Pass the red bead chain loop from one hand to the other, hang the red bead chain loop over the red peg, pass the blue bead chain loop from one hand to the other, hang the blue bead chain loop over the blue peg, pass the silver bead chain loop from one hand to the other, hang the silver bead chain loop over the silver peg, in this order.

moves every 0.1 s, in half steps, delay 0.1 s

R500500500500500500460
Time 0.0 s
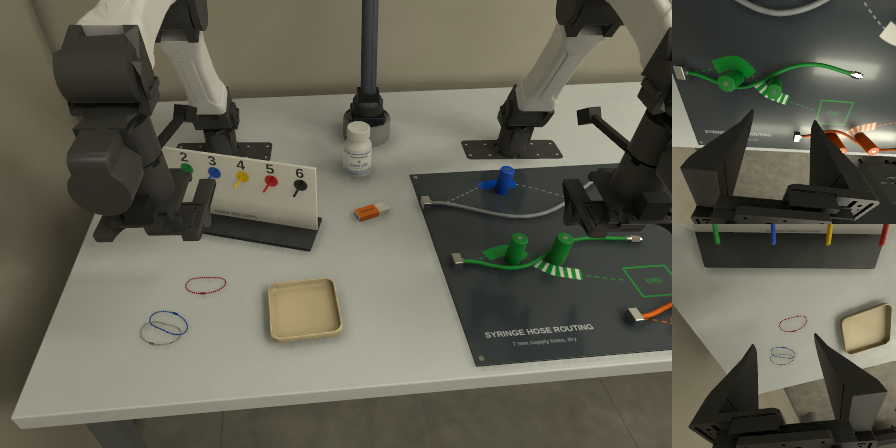C542 R444613373502600502600498502075 L591615379499600501600501504075

R500504496500508500460 L492496497495504504500
R500510489498520501460 L479490491488512513500
R502516482498534501470 L463482489478522521500
R506520476497550503500 L452472487467530532500
R507530474499564503500 L444456490460536539500
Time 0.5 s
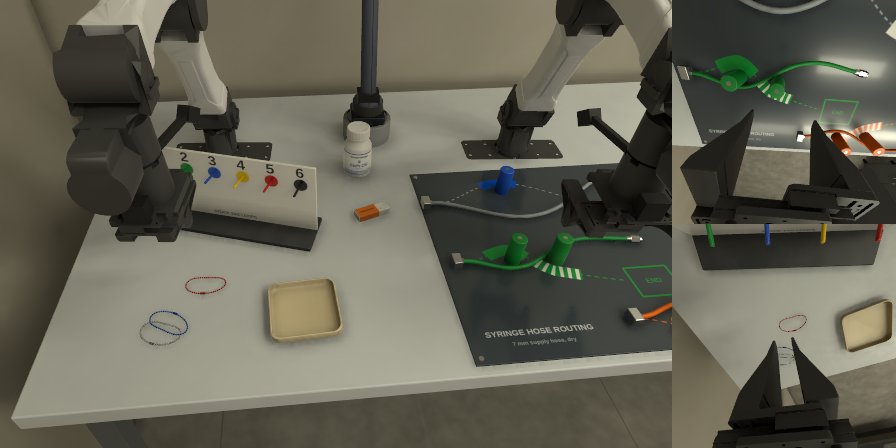C542 R445613373502600501600498497020 L589615378495600499600505501075

R509540473501576504500 L440442489452540542500
R510546470502584506500 L440436489449542546500
R512548470502588506500 L441438491449542546500
R514548469502590506500 L440442494451542545500
R514550469501590504500 L438446496451542545500
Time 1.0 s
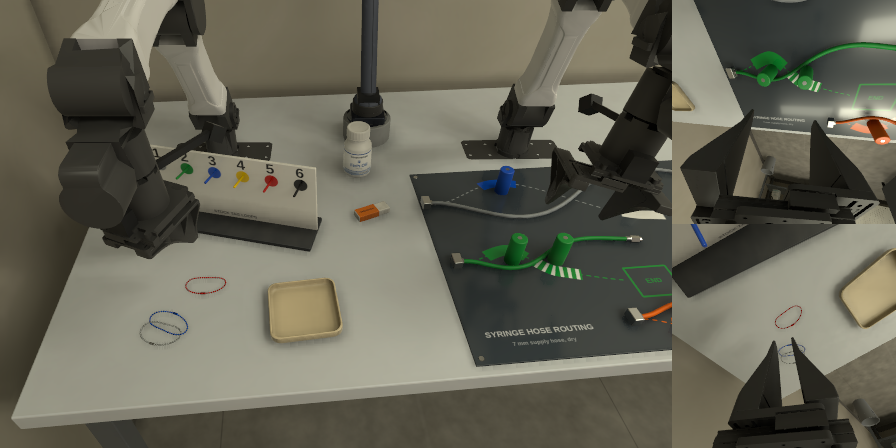C542 R447617369501600500592499460020 L581607378472594480595524480075

R512552465500592504500 L440444495451542545500
R510554464500592504500 L440442495450542543500
R511558463499590503500 L440440494448542544500
R515562462497586503500 L440440495448542544500
R515568468499576503500 L446444500451538540500
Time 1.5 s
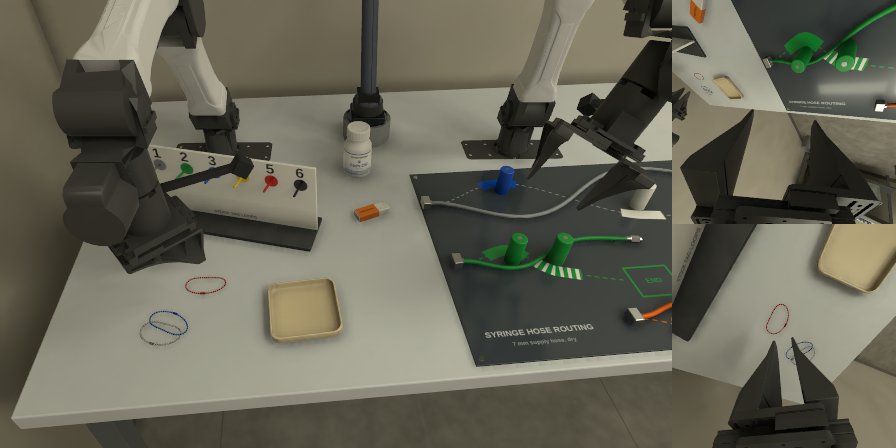C542 R450622365500600499565499424020 L572599379447579468581536454075

R513574478500564504500 L454448503456534536500
R506570489503548503500 L464458506464526529500
R503562501506532504500 L476470505
R500550506508520503500 L485480506484512513500
L493488503
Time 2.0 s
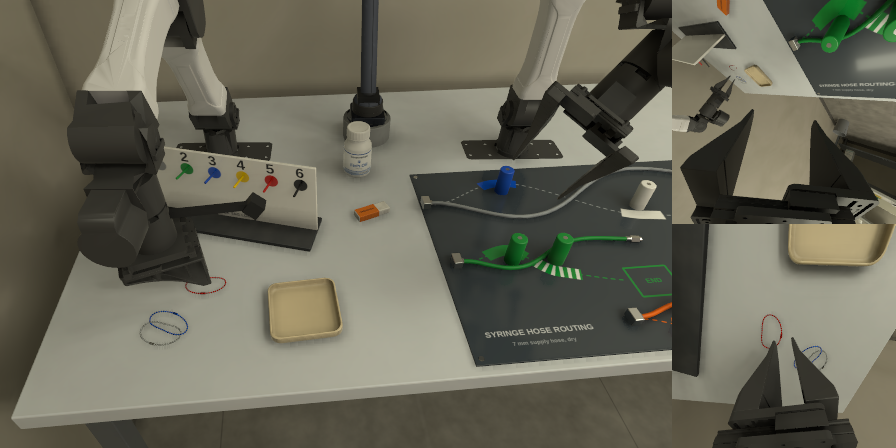C542 R452631364500600500540500408020 L565594380431563465567538437075

hold
R498524501503504503500
hold
hold
R496524500501504502500
R492524490498508501500
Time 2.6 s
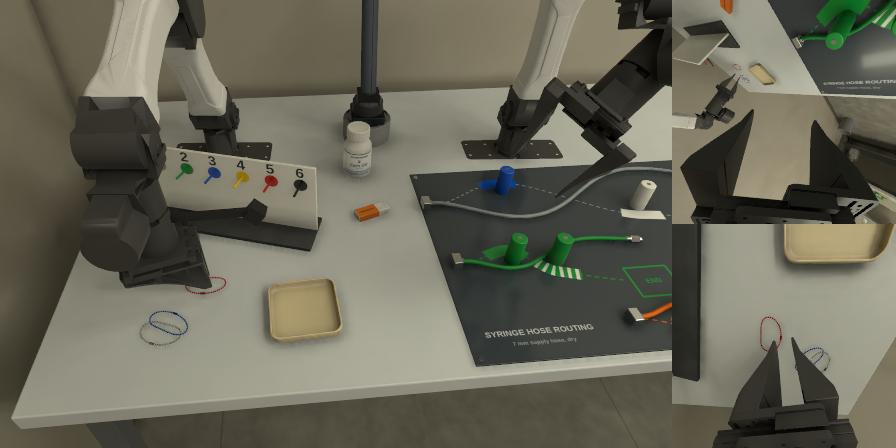C542 R453632363500600500538500407020 L565593380430562465566538435075

R492536490496510500500
R495552493499512498500
R498560501501510497500
R498558507503508497500
R498554507506506498500
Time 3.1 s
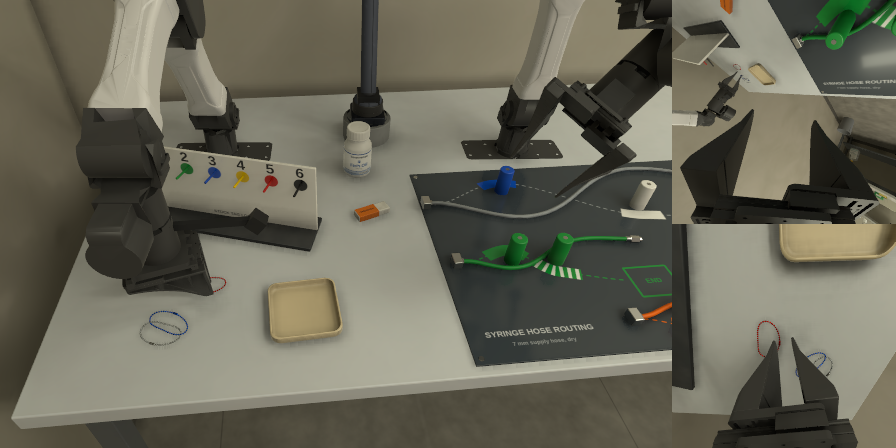C542 R452636363500600498535499406020 L565593380430562465566538435075

R498548507
R500540506
R501534508506506498500
R499532509
hold
hold
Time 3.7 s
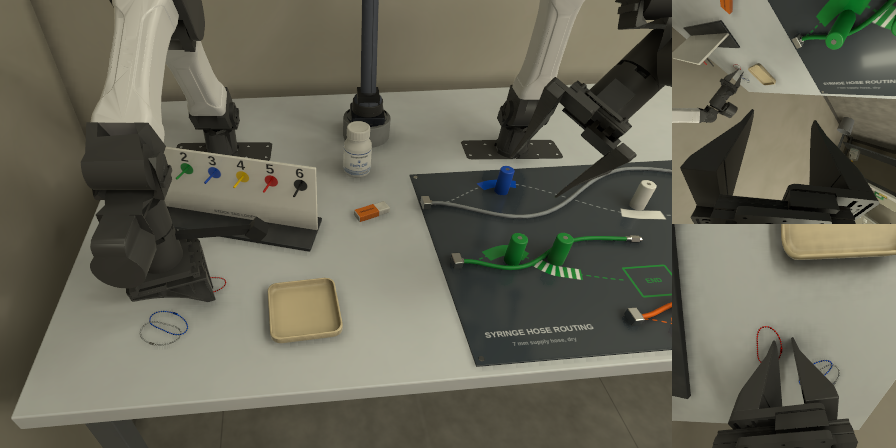C542 R452640364501600499535499406020 L565593380430562465566538435075

R499530509506504500480
hold
hold
R497530520
hold
hold
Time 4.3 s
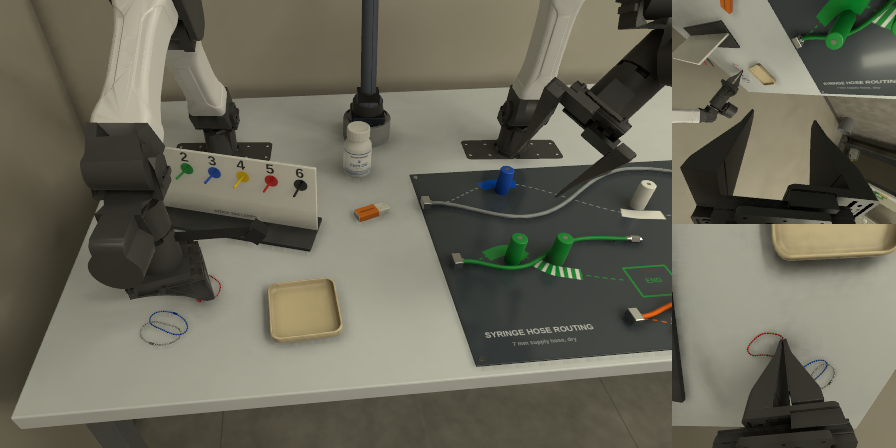C542 R452640362501600497534497406002 L565593380430562465566539435075

hold
R497504520508508499500 L479486491487504510460
R497476520503512497500 L458478480480506514460
R497450525500518496500 L424470472470510522460
R500426528498524494500 L394462466460516531474
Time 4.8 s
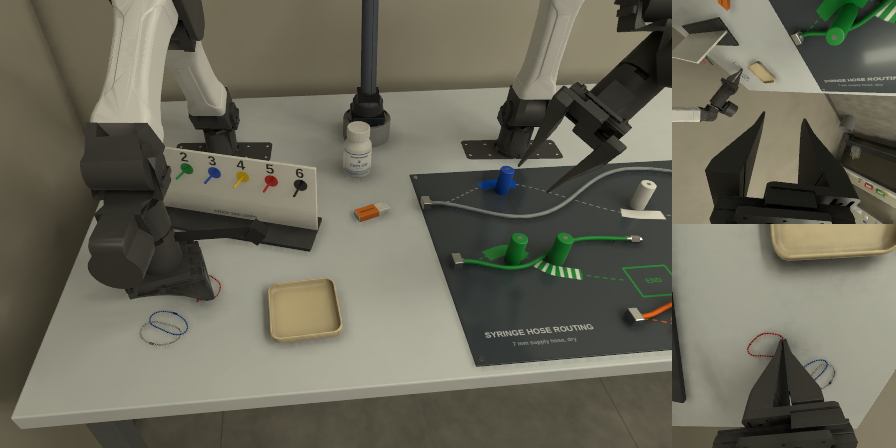C542 R452639362502600497533497406002 L563593379428559464565538434036

R509398529490528495500 L364456470454524537500
R521378526484532498500 L348456469451528540500
R531376531480534499500 L343464471454530542500
R538384532481536501500 L343474471457530543500
R548386530479536502500 L343480478458532542500
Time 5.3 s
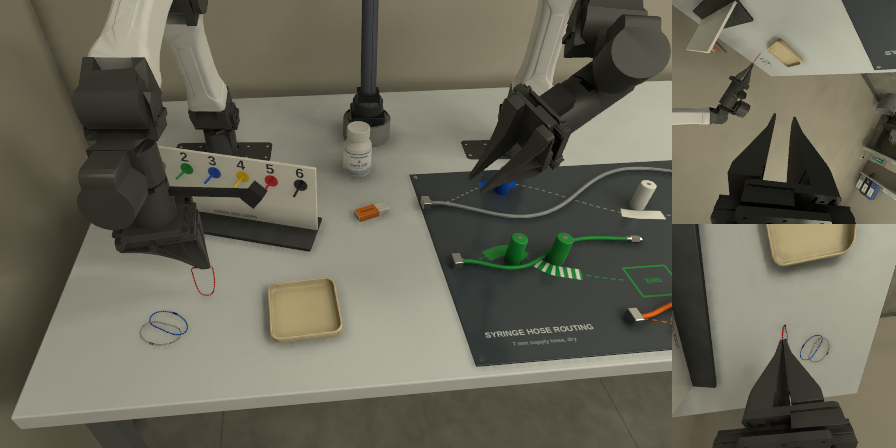C542 R454622365502599488520488403002 L541592375415540465549532419021

R553384526479538502500 L343490484462532541500
R551382527477538502500 L346500489463532538500
R548384529477538501500 L348498495463534538500
R544386526477532501500 L347482493460534539500
R540392521476528499500 L347468489456534541500
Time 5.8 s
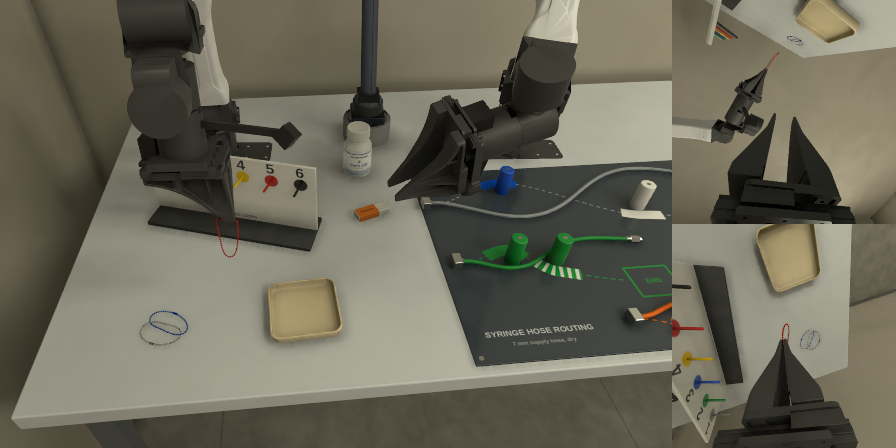C542 R465604370500597475506475403002 L514593373404517476527522406021

R534410515480520497500 L351468492456534541500
R526432511484514498500 L354466495456536541500
R514454509489508500500 L371472501460536539500
R506468504 L395486507467532532500
L425504506479526523500
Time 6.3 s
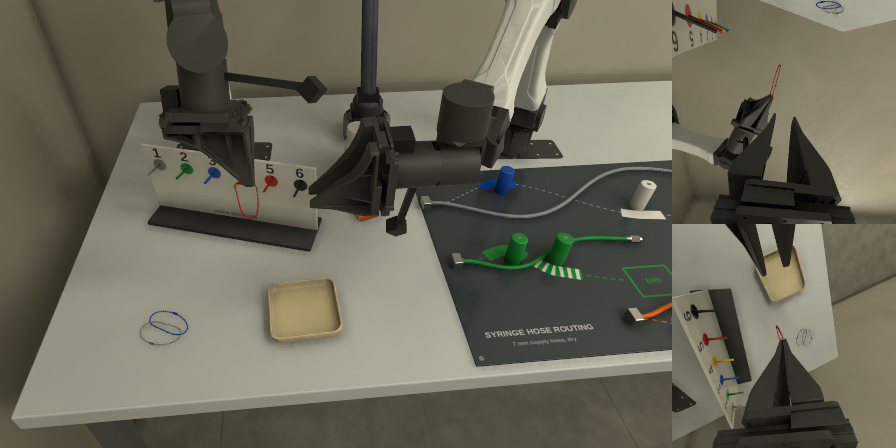C542 R472593372500594466499466406002 L489594372400496494506506400021

R498476501494504500500 L448514503490518513500
L468510502
hold
hold
L489496504
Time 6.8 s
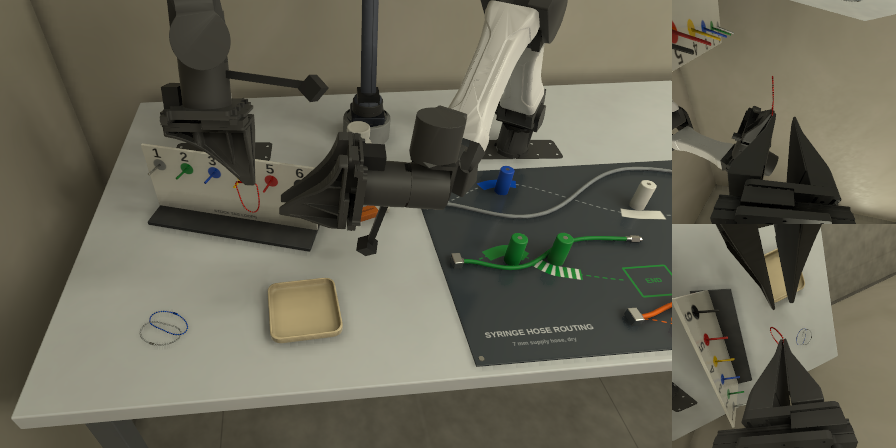C542 R472592372499594466499466406002 L482597372401490502498501400021

hold
hold
hold
hold
hold
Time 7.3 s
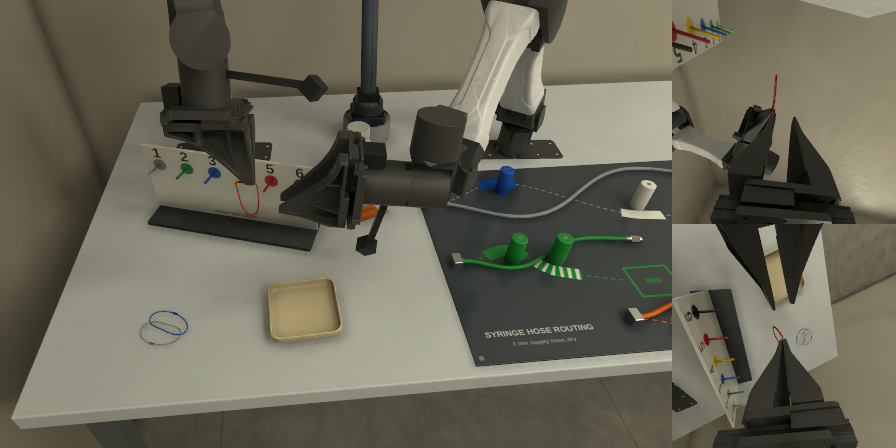C542 R472592372499594466499466406002 L482596372401489502498500400021

hold
L486508503503500503500
L481516505504494505500
L468522512507494506500
L456526519507494506500
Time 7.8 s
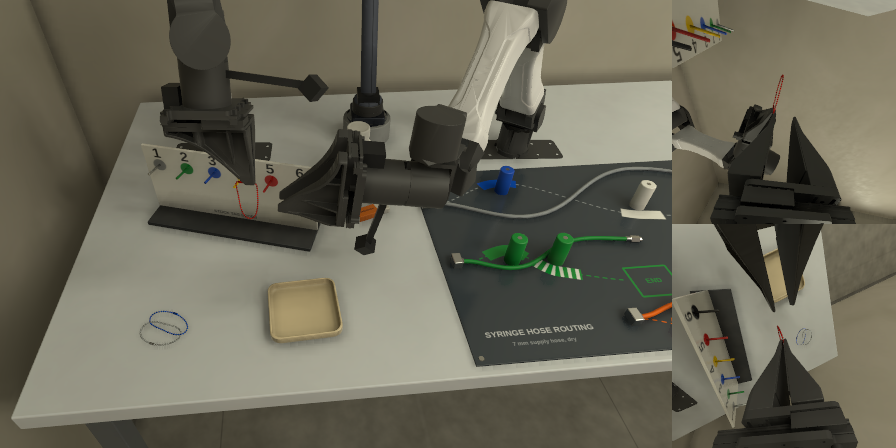C542 R472592372499594466499466406002 L481596372401488502499499400021

L448530516
L443528509504496500500
L453522501504498499500
L463510493500498500500
L474502489
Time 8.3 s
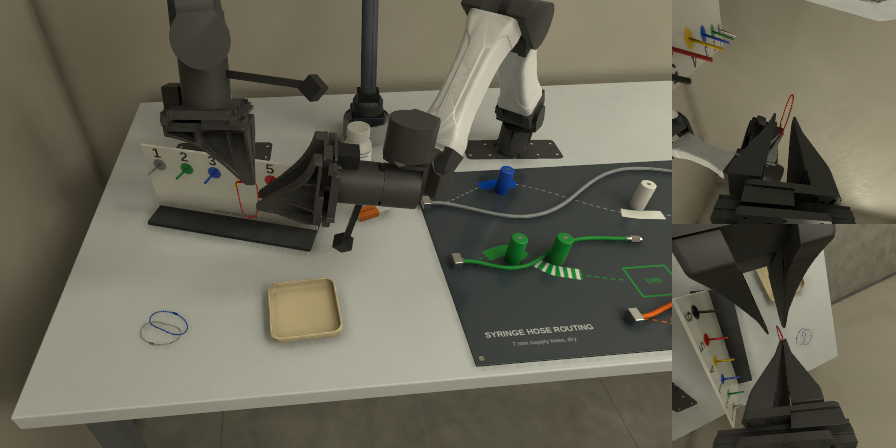C542 R472592372499594466499466406002 L473598376401487501498501400021

hold
hold
hold
L489518494501498497478
hold
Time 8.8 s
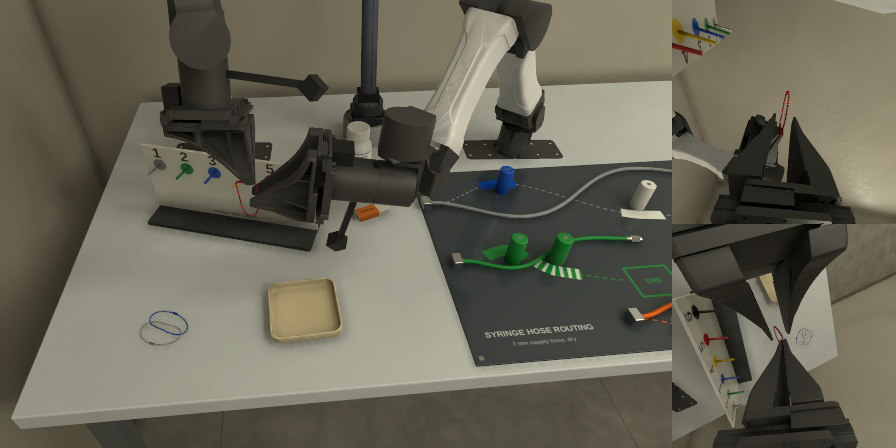C542 R472592372499594466499466406002 L472597375401485501499500400020

hold
hold
hold
hold
hold
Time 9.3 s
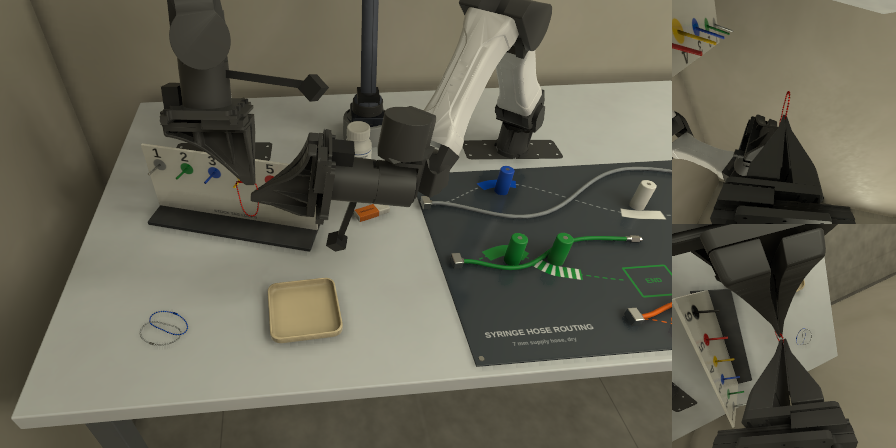C542 R472592372499594466499466406002 L472597375401485501499500400000

R498480501494502500514
hold
hold
hold
hold
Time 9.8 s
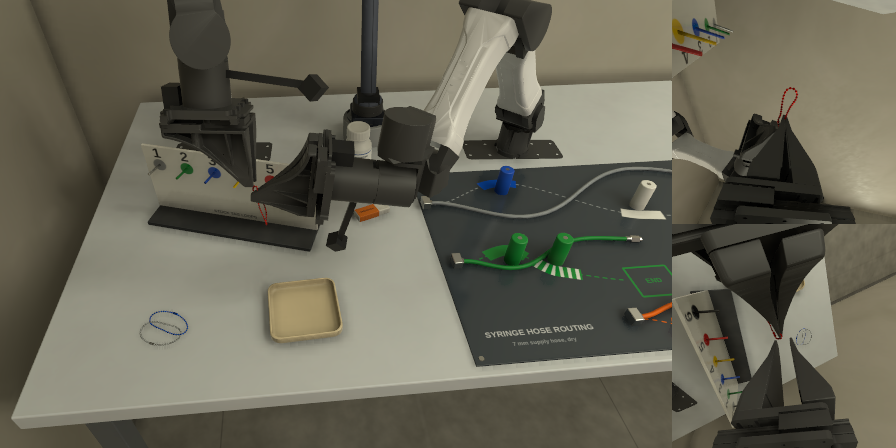C542 R472592372499594466499466406016 L472597375401485501499500400000

hold
hold
hold
hold
hold
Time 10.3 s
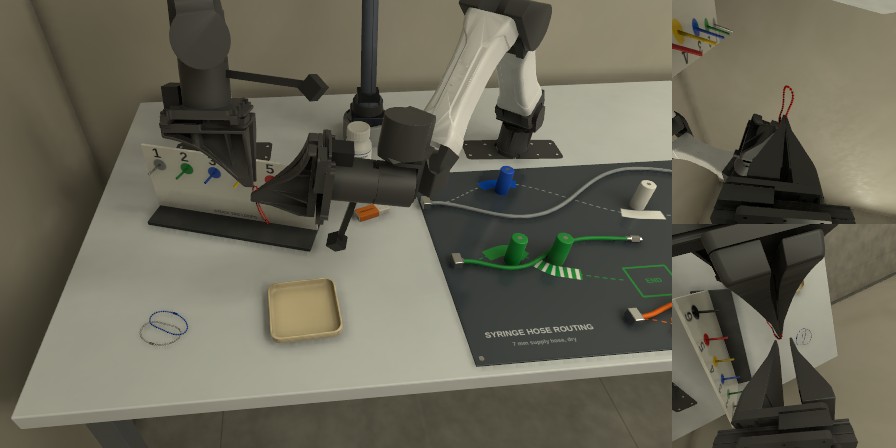C542 R472592372499594466499466406016 L472597375401485501499500400000

hold
hold
hold
hold
hold
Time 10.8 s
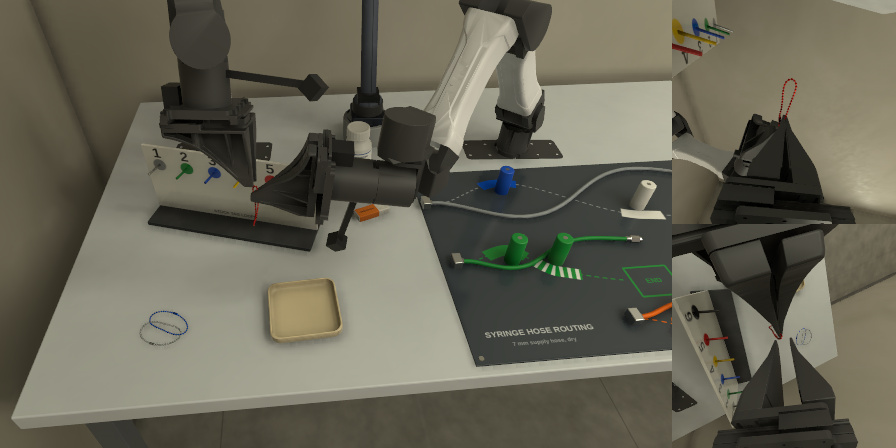C542 R472592372499594466499466406016 L472597375401485501499500400000

hold
hold
hold
hold
hold
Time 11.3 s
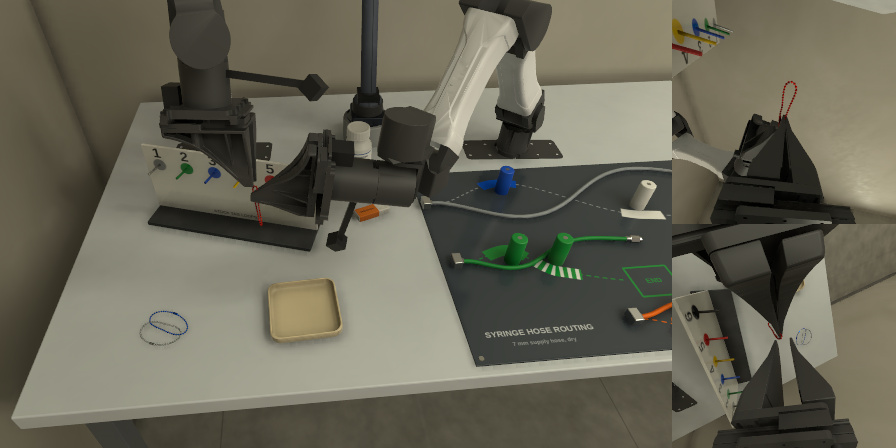C542 R472592372499594466499466406016 L472597375401485501499500400000

hold
hold
hold
hold
hold
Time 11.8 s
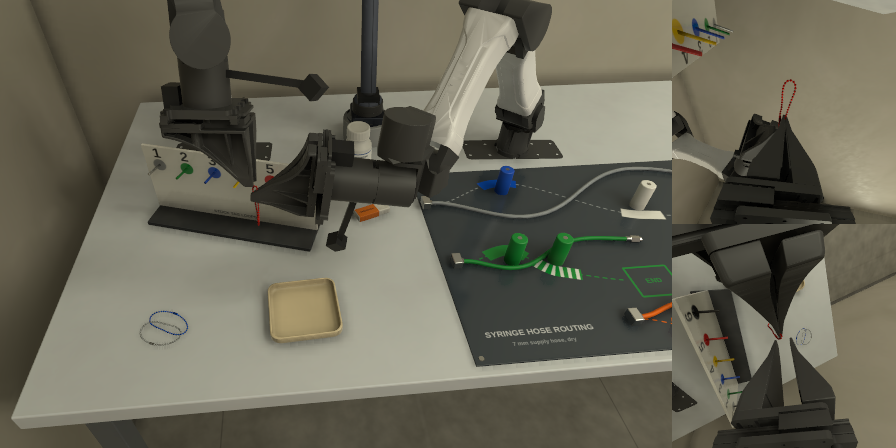C542 R472592372499594466499466406016 L472597375401485501499500400000

hold
hold
hold
hold
hold
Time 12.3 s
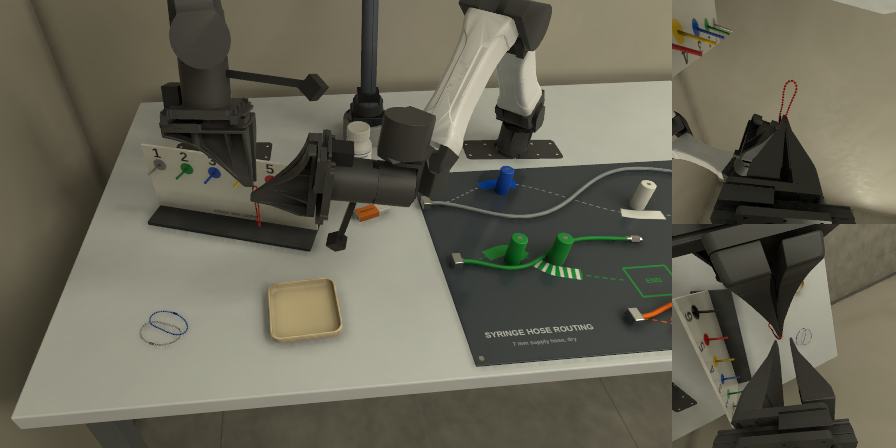C542 R472592372499594466499466406016 L472597375401485501499500400000

hold
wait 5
R489490483494504500500 L506516504499504492500
R479498463 L525518514499508486500
R462504442493510498500 L545530521497512475500
R446512422492516497500 L558540529497514465500
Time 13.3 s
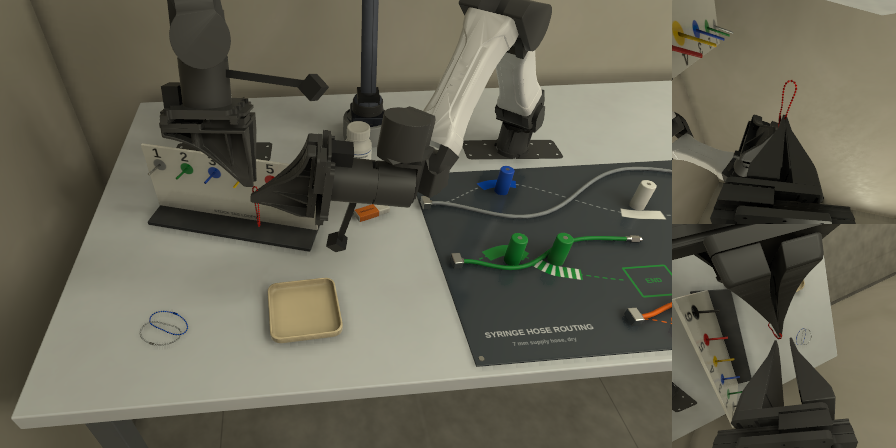C542 R471592372499594466498466406016 L472597375401487502499500400000

R426522404492526497500 L558526529490516457500
R411528398493534498500 L545506523483516455500
R407528399494534500500 L530500523478516450500
R409522405494534500500 L518504519478514449500
R426516421494528502500 L510526520480514443500
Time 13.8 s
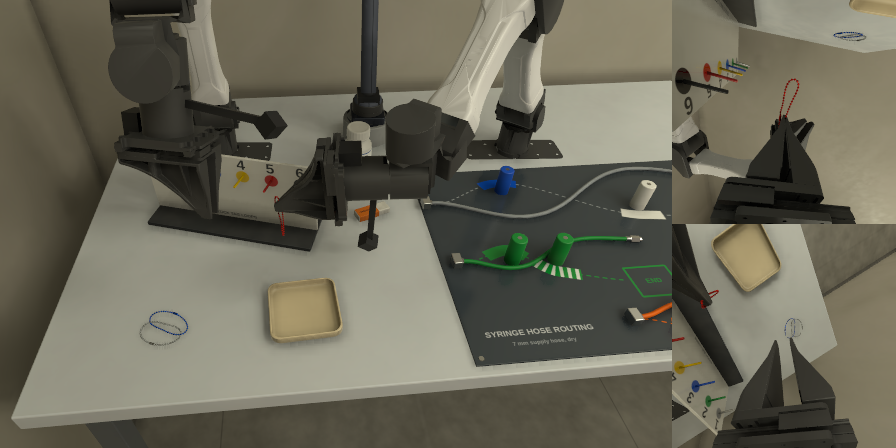C542 R458597360494594466484466407016 L479603378401508508492498400000

R447510441494520502500 L508550525485516439500
L503556531486518437500
L502554532486518437500
L502558527485518435500
L508564527489516433500
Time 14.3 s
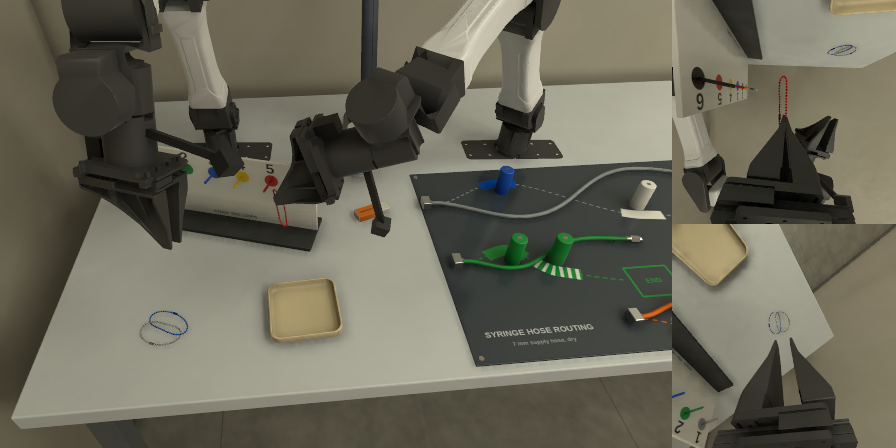C542 R449600352490594467474466410016 L477601379407534513482488402000

R492496480496506501500 L511564528488516432500
L512558530487516434500
L504550526485516439500
L495544526483516446500
L491550527486514458500
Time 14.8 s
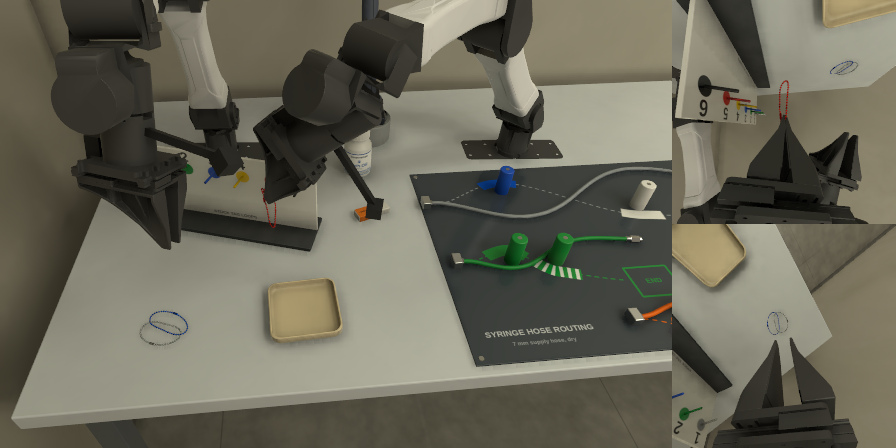C542 R449600351490594466474465410016 L473604382421559515471485406000

L493560533
L503552535499508475500
L503522525497506486500
L500510511495504493500
hold
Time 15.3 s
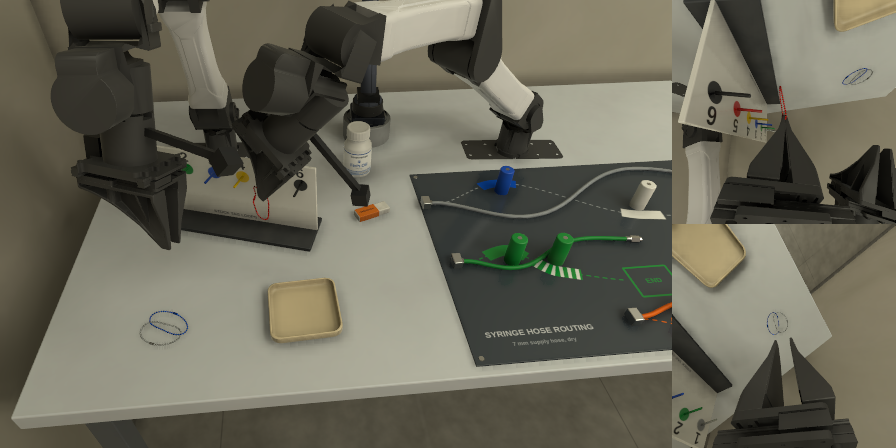C542 R449600351490594466474465410016 L470608387432571516462485409000

hold
hold
hold
hold
hold
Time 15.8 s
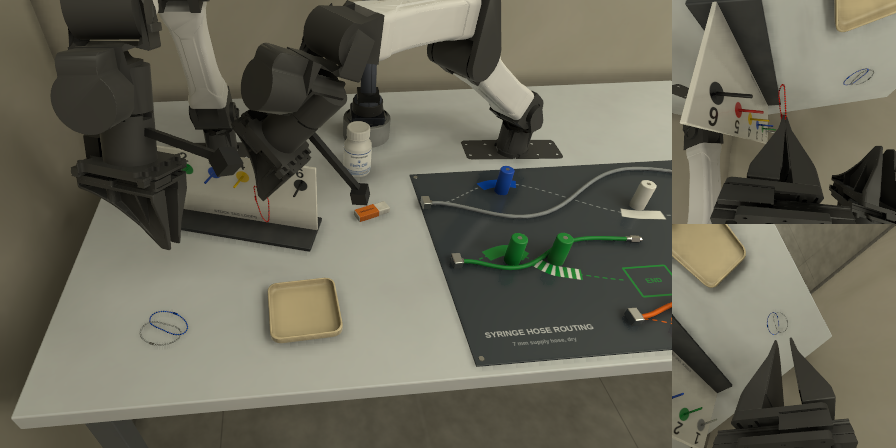C542 R449600351490594466474465410016 L470608387432572516462484409000

hold
hold
hold
hold
hold
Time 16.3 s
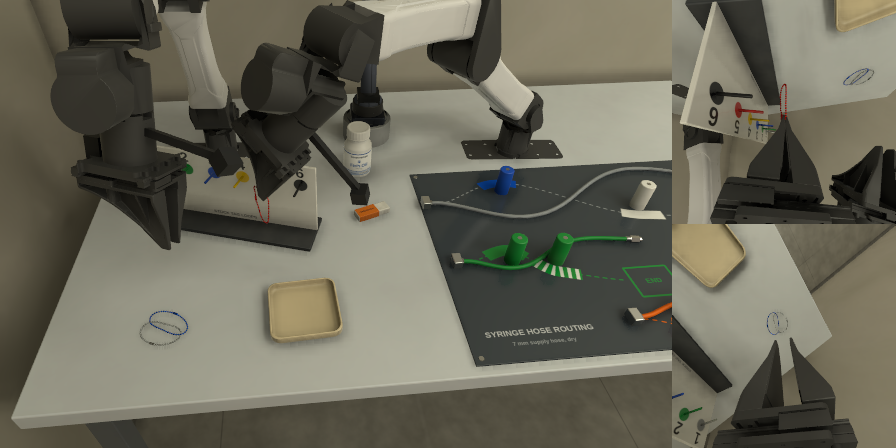C542 R449600351490594466474465410016 L470608387432572516462484409000

hold
hold
hold
hold
hold
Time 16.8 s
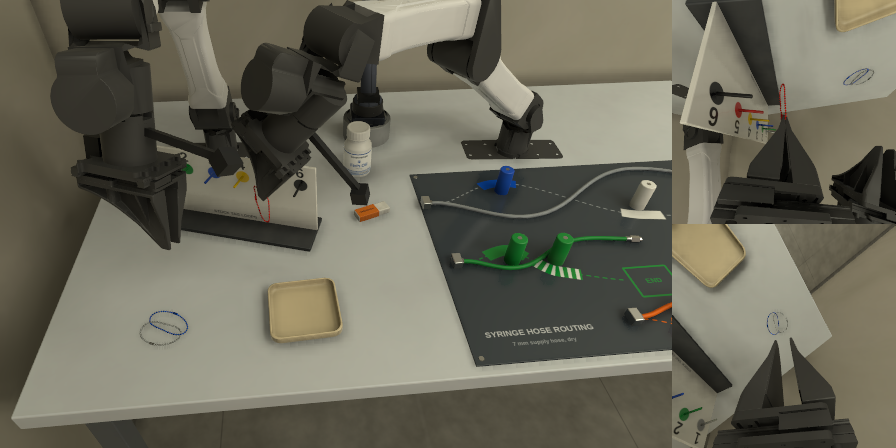C542 R449600351490594466474465410016 L470608387432572516462484409000

hold
hold
hold
hold
L498504501
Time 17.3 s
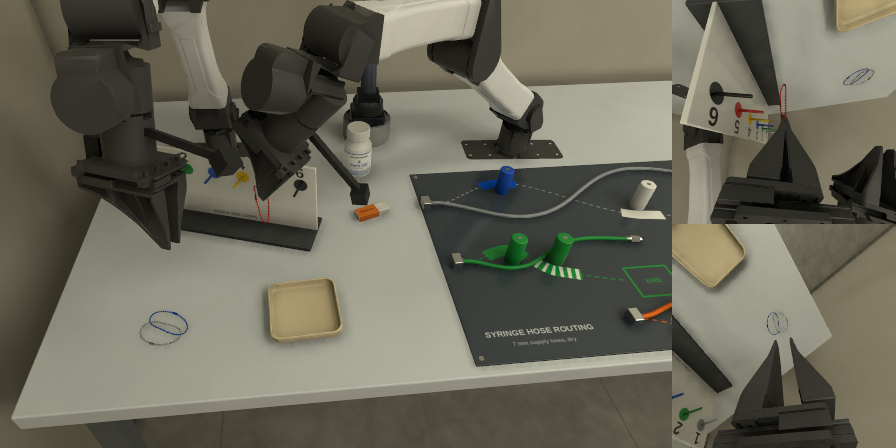C542 R449600351490594466474465410016 L470608387432572516462484409000

L494488500494498502500
L485472500492496507500
L479464506489494511500
L476460516490494513500
L480452527490494513500
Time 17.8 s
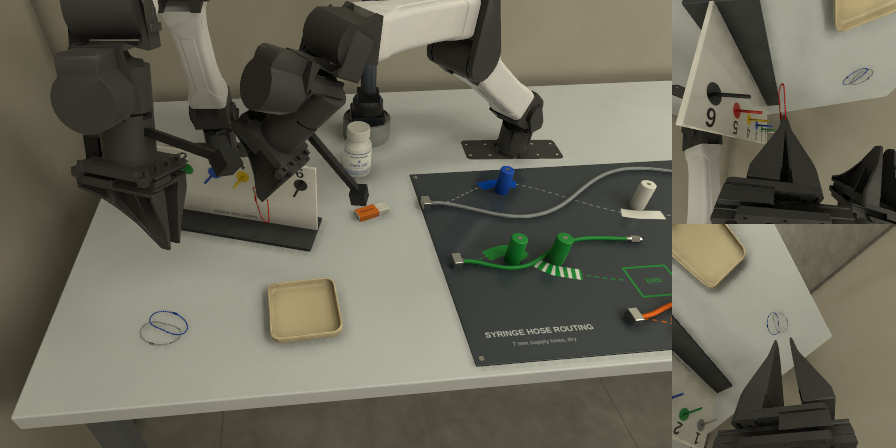C542 R449600351490594466474465410016 L469608387432572515462484409000

L485446534489496515500
L492446535
L503454535492496512500
L507464534493496509500
L506474532496496506500
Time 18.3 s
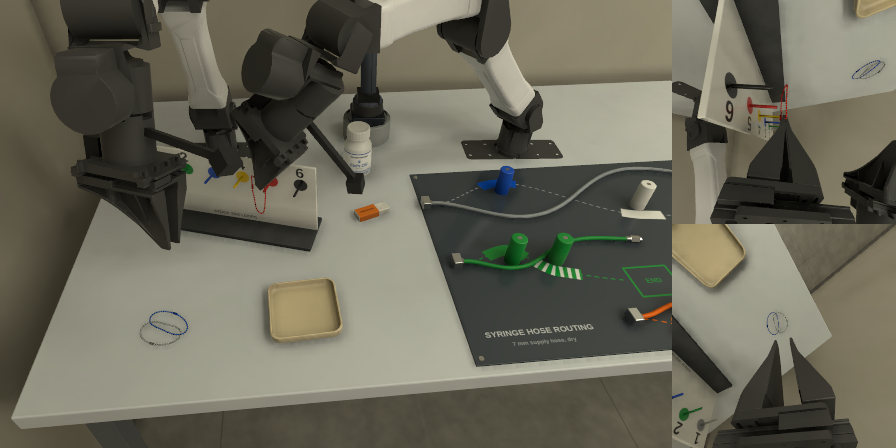C542 R449600351490594466474465410016 L468607394430570514463481409000

L505482528497498503500
L502484523
L501482514497498503500
hold
hold
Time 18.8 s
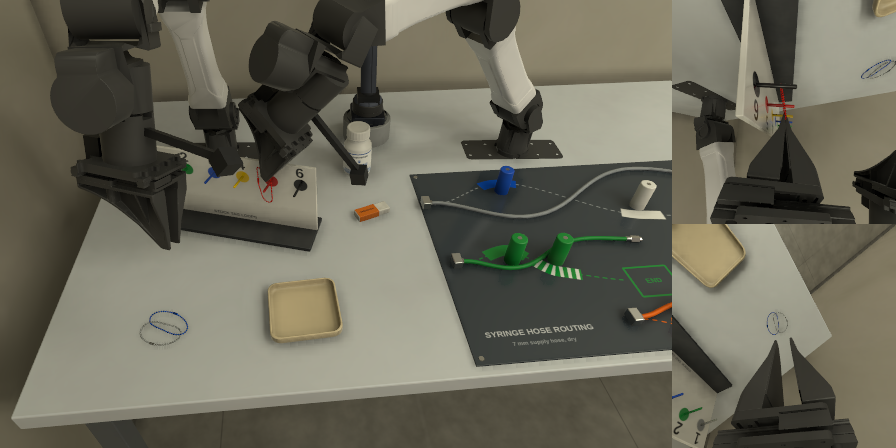C542 R449600351490594466474465410016 L470607399431571514463482409000

L499470503
hold
hold
hold
hold
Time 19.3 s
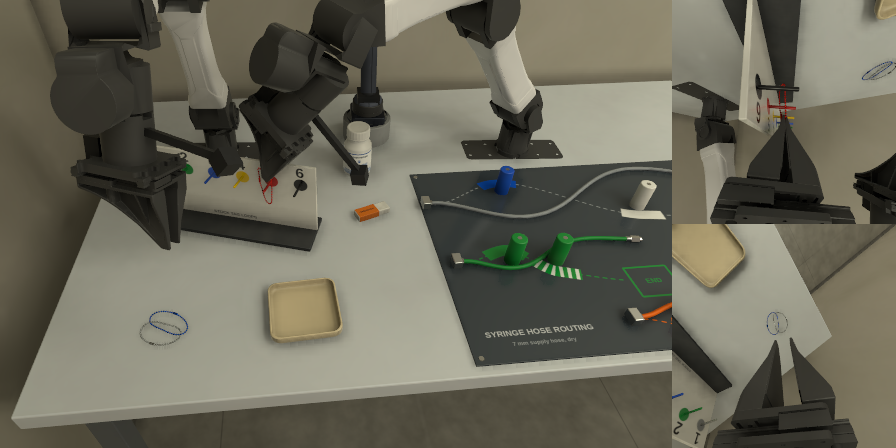C542 R449600351490594466474465410016 L470608399431571514463482409000

hold
hold
hold
hold
L500472504495498504512
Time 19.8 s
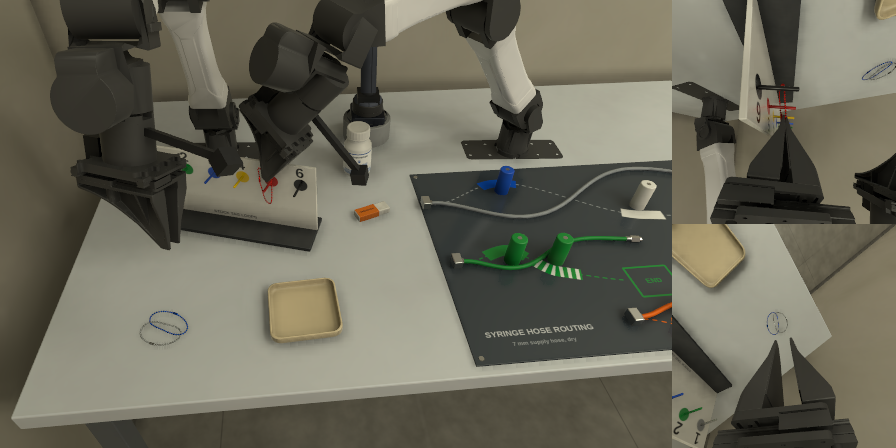C542 R449600351490594466474465410016 L470608399431571514463482409000

hold
hold
hold
hold
hold
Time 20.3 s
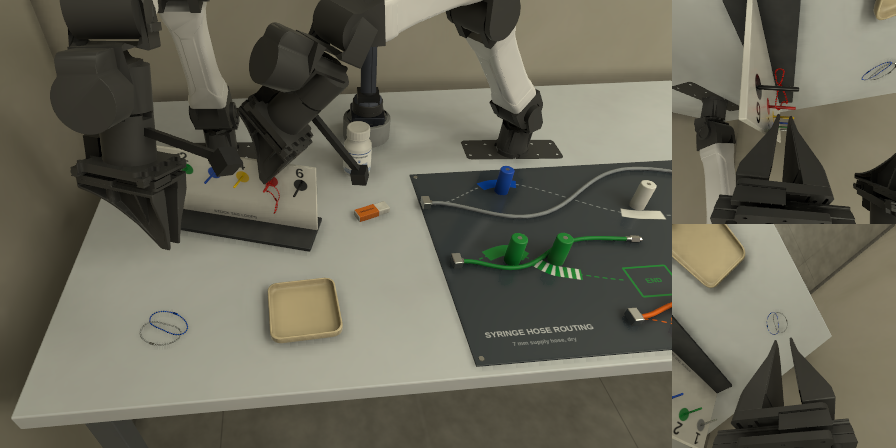C542 R449599351490594466474465410016 L470608399431571514463482409012

hold
hold
hold
hold
hold
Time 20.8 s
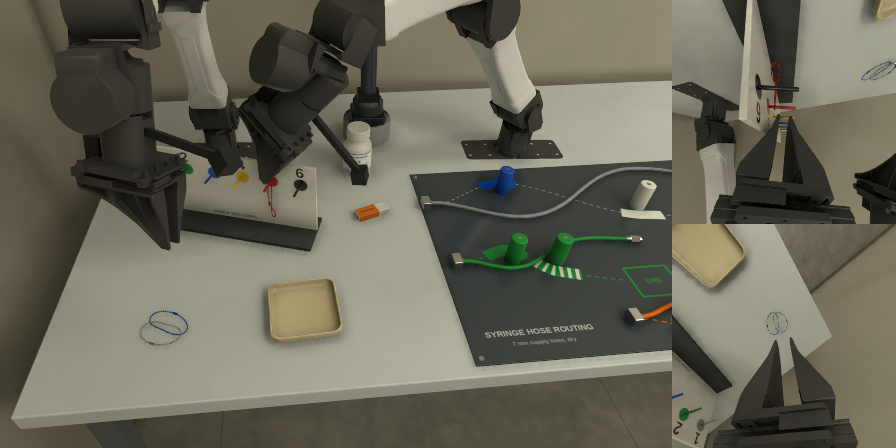C542 R449599351490594466474465410016 L470608399431571514463482409012

hold
hold
hold
hold
hold
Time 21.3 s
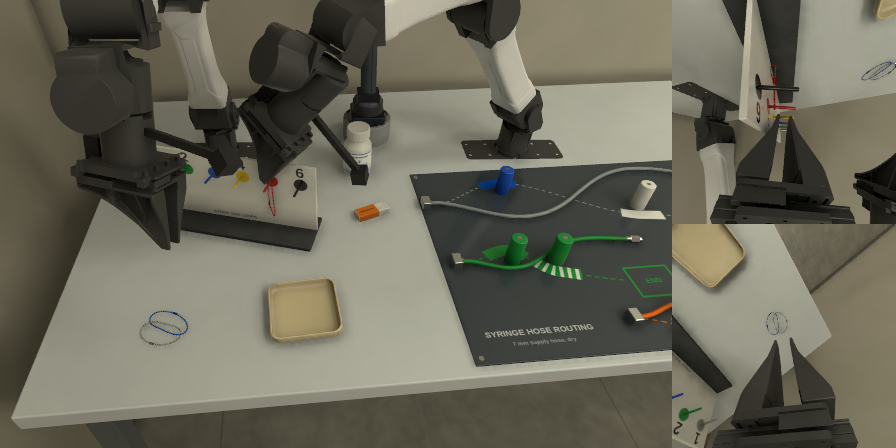C542 R449599351490594466474465410016 L470608399431571514463482409012

hold
hold
hold
hold
hold
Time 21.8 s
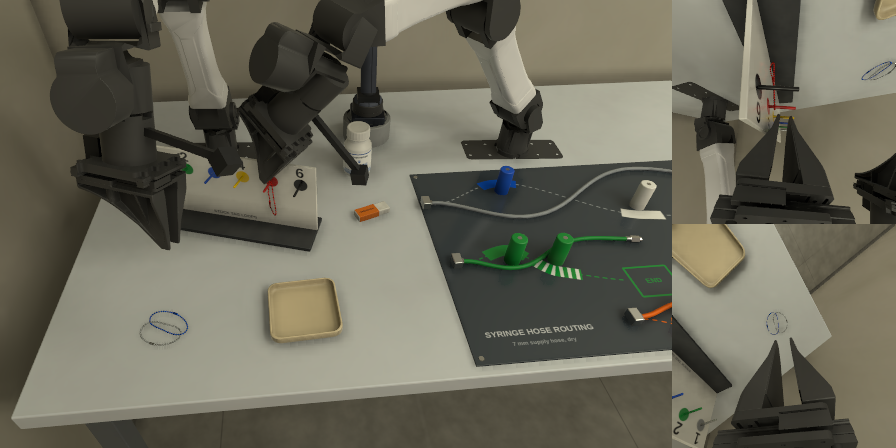C542 R449599351490594466474465410016 L470608399431571514463482409012

hold
hold
hold
hold
hold
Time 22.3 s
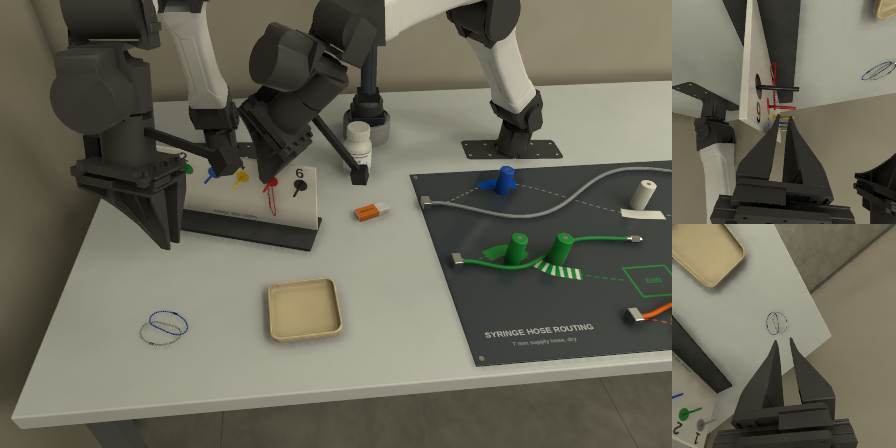C542 R449599351490594466474465410016 L470608399431571514463482409012

R493502488
hold
hold
hold
hold
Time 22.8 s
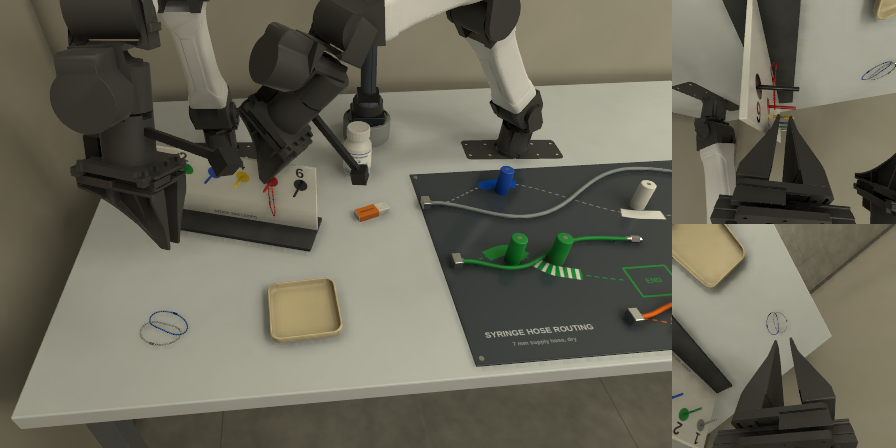C542 R449599351490594466474465410016 L470608399431571514463482409012

hold
hold
hold
R498508494504500499500 L501490504500502500500
R503516501507494497500 L504504500505504496500
